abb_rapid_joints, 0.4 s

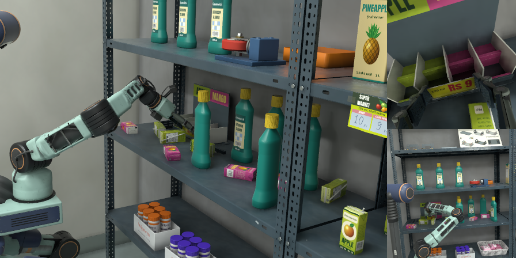R joints 69 62 108 115 -100 62 61, 632 -27 44, 78 1 -63, 1 -100 0, 90. Torso joints 41. Base. Camera -351 -1632 532, 52 82 -25, 85 -53 3
MoveAbsJ [69.2,61.8,107.8,114.8,-99.9,62.1,60.6], vmax, fine, tool0;
g_MoveTo 89.5;
Set_torso [41.2];
Set_base [0.0,0.0,0.0];

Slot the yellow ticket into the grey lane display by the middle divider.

MoveAbsJ [69.0,61.9,107.3,114.8,-100.4,61.8,60.8], vmax, fine, tool0;
g_MoveTo 92.6;
